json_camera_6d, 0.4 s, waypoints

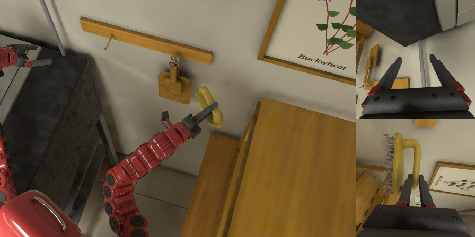R 122 -38 1478, 74 -54 41, 14 -48 -87, 17. L -516 -242 1630, 49 -17 86, -70 -66 27, 77. Camera 2834, 2 -40 -92
{"right": {"position": [0.122, -0.038, 1.478], "rotation": [-0.664, -0.695, 0.276, 0.137, -0.476, -0.869], "gripper": 0.017}, "left": {"position": [-0.516, -0.242, 1.630], "rotation": [-0.515, 0.736, 0.440, -0.705, -0.655, 0.271], "gripper": 0.077}}

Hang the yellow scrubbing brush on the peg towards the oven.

{"right": {"position": [-0.046, -0.106, 1.493], "rotation": [-0.918, -0.373, 0.137, 0.092, -0.535, -0.840], "gripper": 0.000}, "left": {"position": [-0.517, -0.242, 1.630], "rotation": [-0.515, 0.735, 0.440, -0.705, -0.655, 0.270], "gripper": 0.077}}
